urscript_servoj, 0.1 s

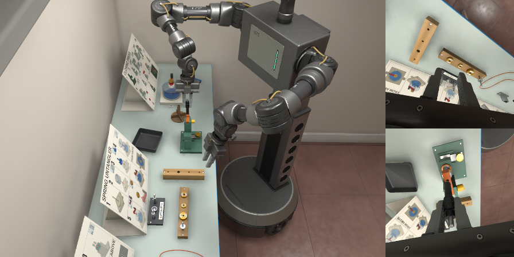R joints 95 32 -109 127 -62 -15 123, 436 -149 260, 14 22 -96, -85 53 0, 18. L joints 98 23 -125 112 -52 -24 -17, 527 168 213, 34 -7 -94, 20 98 0, 30. Torso joints 854. Base. Camera 1102 979 1404, -37 -60 -71, -85 52 1
servoj([1.6655, 0.5622, -1.8955, 2.2233, -1.0808, -0.2531, 2.1501]) # right
rq_move(214) # right
servoj([1.7093, 0.4060, -2.1757, 1.9635, -0.9074, -0.4170, -0.3025]) # left
rq_move(187) # left
set_torso([0.854])
set_base([0.000, 0.000, 0.0000])

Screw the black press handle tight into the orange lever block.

servoj([1.6696, 0.5613, -1.8936, 2.2262, -1.0830, -0.2493, 2.1551]) # right
rq_move(255) # right
servoj([1.7093, 0.4067, -2.1757, 1.9631, -0.9069, -0.4162, -0.3035]) # left
set_base([0.000, 0.000, -0.0001])
